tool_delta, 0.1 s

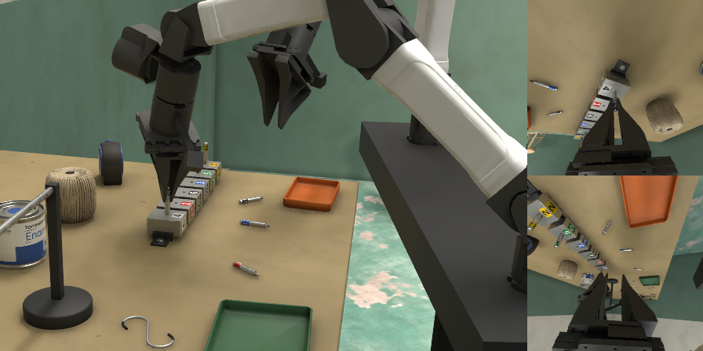R 32 319 1219, -35 78 -52, 83 0 -56, 24. L -123 397 1071, -18 94 30, -92 -5 -40, 7. Camera 461, 1 32 95, 100 -4 0

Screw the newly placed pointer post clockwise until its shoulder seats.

R500500500500500500500 L503504500494502486515
